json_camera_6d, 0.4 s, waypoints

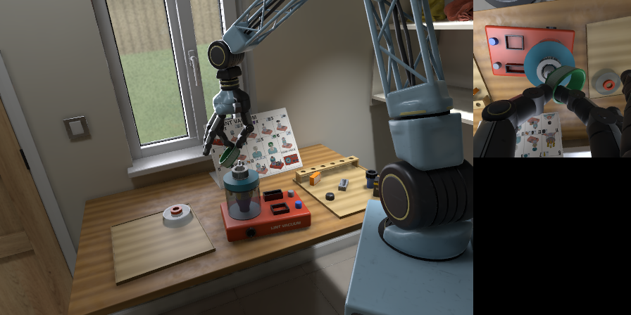R -3 -49 1050, 10 91 40, -98 16 -12, 0, tips 0 -11 177, 30 100 175, 0 11 179, -30 94 176. Base. Camera 699, -10 -91 -40
{"arm": {"position": [-0.003, -0.049, 1.050], "rotation": [0.172, 0.382, -0.908, -0.980, 0.156, -0.120], "gripper": 0.000, "thumb": [0.000, -0.011, 0.177], "index": [0.030, 0.100, 0.175], "middle": [0.000, 0.011, 0.179], "ring": [-0.030, 0.094, 0.176]}, "base": [0.000, 0.000, 0.000]}

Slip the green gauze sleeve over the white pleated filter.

{"arm": {"position": [0.009, -0.018, 1.064], "rotation": [0.165, 0.390, -0.906, -0.986, 0.094, -0.139], "gripper": 0.000, "thumb": [0.000, 0.000, 0.173], "index": [0.030, 0.099, 0.175], "middle": [0.000, -0.005, 0.173], "ring": [-0.030, 0.094, 0.176]}, "base": [0.000, 0.000, 0.000]}
